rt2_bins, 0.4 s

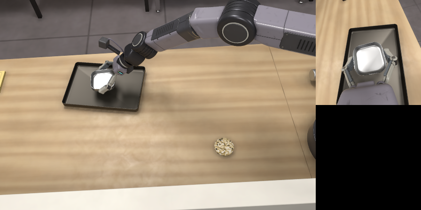R 659 310 45, 50 54 -67, 75 -66 2, 74. Camera 113 595 792, 39 -37 -84, -73 -68 -4

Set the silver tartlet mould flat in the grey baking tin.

0 129 127 126 128 128 128 66
